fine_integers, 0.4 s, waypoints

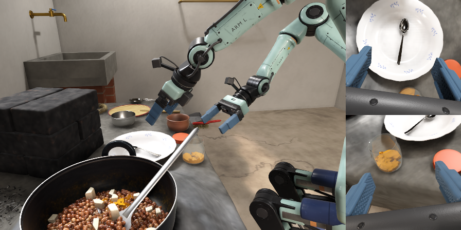R 382 94 91, 37 78 -50, 91 -42 0, 94. L 472 268 158, 56 9 -82, 16 -99 0, 94. Camera 32 765 395, 58 -74 -34, -79 -62 -1
38204,9379,9078,-19699,-12567,-11361,9400,47162,26802,15772,-29431,-2359,-9138,9370

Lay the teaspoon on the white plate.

38203,9372,9084,-19704,-12567,-11361,9400,46997,26786,16086,-29421,-2360,-9087,9400
